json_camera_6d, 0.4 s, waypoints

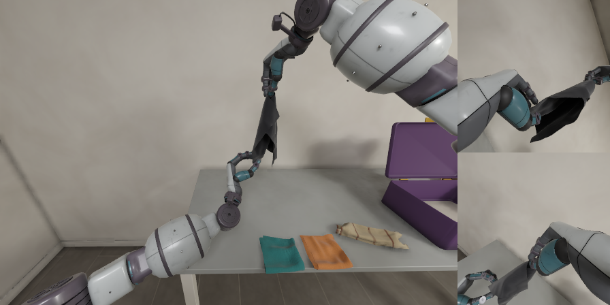R 147 -216 590, -5 83 56, -24 -56 80, 0, tips 21 54 151, 30 66 154, 6 64 153. L 102 26 680, 80 -54 25, 57 56 -60, 21, tips 22 -37 152, 30 -77 154, 6 -79 154. Base. Head 0 24. Camera 1392, 0 -91 -41
{"right": {"position": [0.147, -0.216, 0.590], "rotation": [-0.970, 0.090, -0.226, -0.237, -0.555, 0.797], "gripper": 0.000, "thumb": [0.021, 0.054, 0.151], "index": [0.030, 0.066, 0.154], "middle": [0.006, 0.064, 0.153]}, "left": {"position": [0.102, 0.026, 0.680], "rotation": [-0.183, -0.625, -0.759, 0.567, 0.563, -0.601], "gripper": 0.021, "thumb": [0.022, -0.037, 0.152], "index": [0.030, -0.077, 0.154], "middle": [0.006, -0.079, 0.154]}, "base": [0.000, 0.000, 0.000], "head": [0.000, 0.420]}

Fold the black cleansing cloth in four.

{"right": {"position": [0.147, -0.216, 0.590], "rotation": [-0.972, 0.088, -0.216, -0.228, -0.560, 0.797], "gripper": 0.000, "thumb": [0.024, 0.073, 0.143], "index": [0.029, 0.052, 0.148], "middle": [0.007, 0.058, 0.150]}, "left": {"position": [0.102, 0.026, 0.680], "rotation": [-0.184, -0.626, -0.758, 0.566, 0.563, -0.602], "gripper": 0.012, "thumb": [0.022, -0.045, 0.152], "index": [0.030, -0.072, 0.154], "middle": [0.006, -0.075, 0.154]}, "base": [0.000, 0.000, 0.000], "head": [-0.001, 0.421]}
